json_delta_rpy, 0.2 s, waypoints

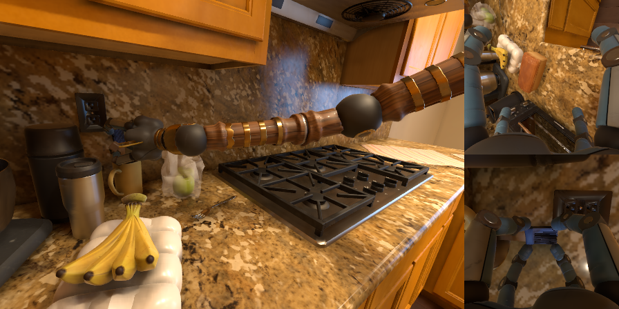R 699 -1052 177, 43 -89 -14, -59 -40 70, 55, tips 0 -38 178, 36 -1 178, 0 37 178, -37 0 177. L 684 -178 255, -14 -68 -72, -79 52 -33, 195, tips 0 110 179, 110 0 179, 0 -110 179, -110 0 179. Camera 780 -347 333, -56 -78 -29, -82 57 5

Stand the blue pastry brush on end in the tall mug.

{"right": {"position": {"x": 0.1, "y": 0.1, "z": -0.1}, "grip": 0.20, "thumb": {"thumb_x": 0.0, "thumb_y": 2.5, "thumb_z": -0.5}, "index": {"index_x": -6.9, "index_y": 1.0, "index_z": -2.0}, "middle": {"middle_x": 0.0, "middle_y": -4.9, "middle_z": -1.5}, "ring": {"ring_x": 4.4, "ring_y": 0.0, "ring_z": -1.5}}, "left": {"position": {"x": 0.1, "y": -0.2, "z": -0.1}, "rotation": {"roll": 0.0, "pitch": -0.1, "yaw": 0.0}}}
